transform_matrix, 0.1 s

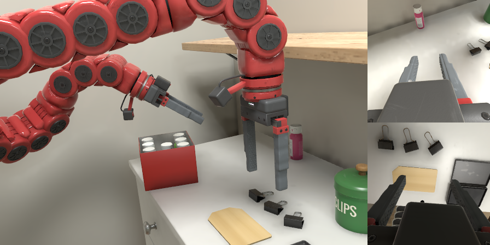R 681 -131 111, 0 0 -100, 0 -100 0, 80. L 680 160 153, 77 -27 -58, -33 -95 1, 37. Camera 368 -623 376, 32 91 -27, 93 -36 -11
right matrix: 1.000 0.000 -0.002 0.681 0.000 -1.000 -0.001 -0.131 -0.002 0.001 -1.000 0.111; gripper: 0.080
left matrix: 0.555 -0.325 0.766 0.680 -0.184 -0.946 -0.269 0.160 0.811 0.008 -0.585 0.153; gripper: 0.037

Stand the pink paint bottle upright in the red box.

right matrix: 1.000 0.000 -0.002 0.681 0.000 -1.000 0.000 -0.131 -0.002 0.000 -1.000 0.111
left matrix: 0.550 -0.233 0.802 0.751 -0.134 -0.972 -0.191 0.144 0.824 -0.002 -0.566 0.154
